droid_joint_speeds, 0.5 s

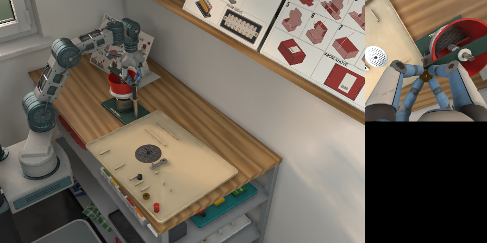R joints -59 64 28 64 -15 89 -10, 584 121 229, 0 1 -100, 94 33 0, 21, tips 0 -21 156, 20 0 156, 0 19 156, -20 0 156. Torso joints 594. Base. Camera -183 -1283 1263, 47 62 -63, 80 -60 1

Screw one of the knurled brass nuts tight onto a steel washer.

[-0.11, -0.05, 0.13, -0.19, 1.17, 0.07, 1.08, 0.96, 0.000, 0.000, 0.000, 0.000, 0.000, 0.000, 0.000, 0.000, 0.000, 0.000, 0.000, 0.000, 0.001, 0.000, 0.000, 0.000]
